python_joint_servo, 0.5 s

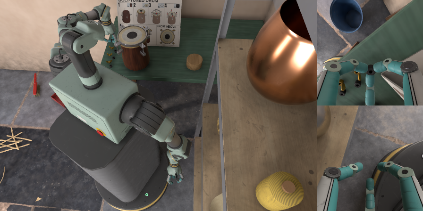R joints 17 19 -108 38 -134 47 117, 88 -314 333, -34 -25 -91, -28 95 -15, 36, tips 0 -26 146, 22 13 147, -22 13 147. L joints 76 52 -92 55 -116 89 -3, 555 500 789, 0 0 -100, 94 35 0, 13, tips 0 16 132, 12 -7 132, -12 -7 132. Torso joints 338. Base. Camera -224 -478 1839, 42 33 -85, 56 -83 -4
right.servo_j([0.293, 0.338, -1.891, 0.671, -2.344, 0.813, 2.036])
right.gripper.move(0.036)
right.move_thumb(0.000, -0.026, 0.146)
right.move_index(0.022, 0.013, 0.147)
right.move_middle(-0.022, 0.013, 0.147)
left.servo_j([1.332, 0.903, -1.608, 0.959, -2.018, 1.549, -0.044])
left.gripper.move(0.013)
left.move_thumb(0.000, 0.016, 0.132)
left.move_index(0.012, -0.007, 0.132)
left.move_middle(-0.012, -0.007, 0.132)
torso.move(0.338)
base.move(0.000, 0.000, 0.000)

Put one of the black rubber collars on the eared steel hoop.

right.move_thumb(0.000, -0.026, 0.147)
right.move_index(0.023, 0.013, 0.147)
left.servo_j([1.612, 0.964, -1.696, 1.092, -2.080, 1.810, -0.265])
left.gripper.move(0.000)
left.move_thumb(0.000, 0.013, 0.131)
left.move_index(0.008, -0.004, 0.130)
left.move_middle(-0.009, -0.005, 0.130)
